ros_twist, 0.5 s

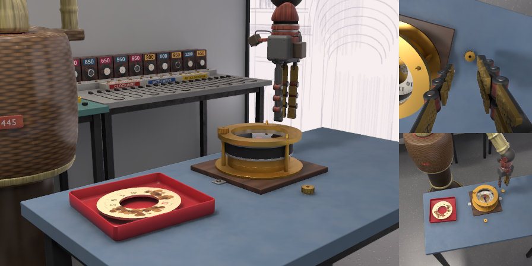R 364 609 107, 0 0 -100, -53 85 0, 37. Camera 1341 -67 334, -88 41 -23, 43 91 -1

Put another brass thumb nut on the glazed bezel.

twist: {linear: {x: -0.006, y: 0.017, z: -0.093}, angular: {x: -0.01, y: -0.01, z: 0.88}}
gripper: {position: 0.037}
